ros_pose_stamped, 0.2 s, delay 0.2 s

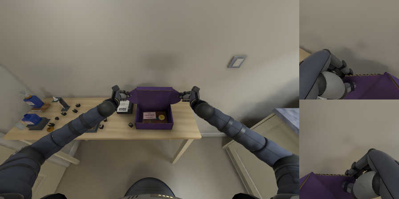R 602 -195 200, 58 61 -54, 73 -69 1, 0, tips 14 39 124, 20 51 126, 3 54 125, -13 57 122, -28 50 109. L 608 131 200, 54 -65 -53, -77 -64 0, 0, tips 14 -40 124, 20 -53 125, 4 -55 125, -12 -58 123, -27 -52 109. Base. Head 0 46. Camera 132 0 649, 70 0 -72, 0 -100 0
right_pose: {position: {x: 0.6022, y: -0.1946, z: 0.2005}, orientation: {x: -0.803, y: -0.350, z: -0.445, w: 0.186}}
right_gripper: {position: 0.0000}
right_thumb: {thumb_x: 0.0140, thumb_y: 0.0386, thumb_z: 0.1240}
right_index: {index_x: 0.0203, index_y: 0.0511, index_z: 0.1255}
right_middle: {middle_x: 0.0034, middle_y: 0.0544, middle_z: 0.1252}
right_ring: {ring_x: -0.0131, ring_y: 0.0574, ring_z: 0.1218}
right_little: {little_x: -0.0279, little_y: 0.0496, little_z: 0.1089}
left_pose: {position: {x: 0.6076, y: 0.1312, z: 0.2003}, orientation: {x: 0.791, y: -0.374, z: 0.437, w: 0.206}}
left_gripper: {position: 0.0000}
left_thumb: {thumb_x: 0.0141, thumb_y: -0.0401, thumb_z: 0.1242}
left_index: {index_x: 0.0205, index_y: -0.0530, index_z: 0.1246}
left_middle: {middle_x: 0.0041, middle_y: -0.0554, middle_z: 0.1255}
left_ring: {ring_x: -0.0124, ring_y: -0.0582, ring_z: 0.1226}
left_little: {little_x: -0.0272, little_y: -0.0517, little_z: 0.1093}
base: {forward: 0.0000, left: 0.0000, turn_left: 0.000}
head: {pan: -0.001, tilt: 0.801}

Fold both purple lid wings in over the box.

right_pose: {position: {x: 0.5816, y: -0.1677, z: 0.2003}, orientation: {x: -0.810, y: -0.335, z: -0.448, w: 0.176}}
right_thumb: {thumb_x: 0.0160, thumb_y: 0.0502, thumb_z: 0.1201}
right_index: {index_x: 0.0202, index_y: 0.0438, index_z: 0.1227}
right_middle: {middle_x: 0.0038, middle_y: 0.0510, middle_z: 0.1237}
right_ring: {ring_x: -0.0125, ring_y: 0.0539, ring_z: 0.1207}
right_little: {little_x: -0.0278, little_y: 0.0495, little_z: 0.1089}
left_pose: {position: {x: 0.5859, y: 0.1041, z: 0.2011}, orientation: {x: 0.800, y: -0.353, z: 0.444, w: 0.199}}
left_thumb: {thumb_x: 0.0160, thumb_y: -0.0532, thumb_z: 0.1195}
left_index: {index_x: 0.0202, index_y: -0.0485, index_z: 0.1228}
left_middle: {middle_x: 0.0038, middle_y: -0.0509, middle_z: 0.1232}
left_ring: {ring_x: -0.0118, ring_y: -0.0526, ring_z: 0.1205}
left_little: {little_x: -0.0271, little_y: -0.0525, little_z: 0.1093}
head: {pan: 0.001, tilt: 0.800}
